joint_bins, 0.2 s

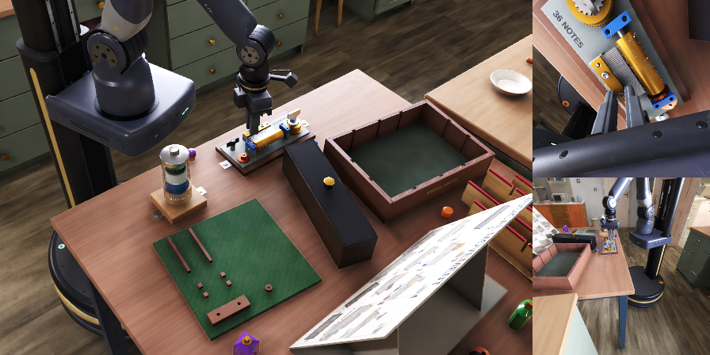R joints -10 25 110 0 45 138, 399 60 895, 0 0 -100, 79 -62 0, 13. Torso joints 482. Base. Camera 885 -810 1745, -31 62 -72, 87 50 5

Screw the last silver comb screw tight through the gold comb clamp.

128 128 128 128 128 45 30 128 128 128 128
